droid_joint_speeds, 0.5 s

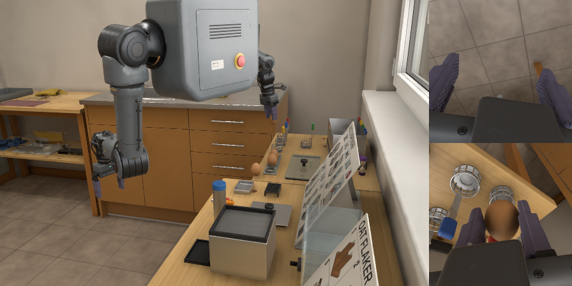R joints 94 31 120 82 48 6 83, 254 -737 139, -6 -17 -98, 95 -32 0, 41. L joints 6 -2 -19 83 3 -90 16, 450 111 -13, 0 0 -100, 0 -100 0, 94. Torso joints 478. Base. Camera -783 802 613, 65 -69 -31, -74 -68 -4

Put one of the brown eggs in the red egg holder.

[-0.33, 0.39, 0.33, -0.62, -0.10, 0.16, 0.20, 0.61, 0.00, 0.00, 0.00, -0.01, 0.00, 0.00, 0.00, 0.00, 0.000, 0.000, 0.000, 0.000]
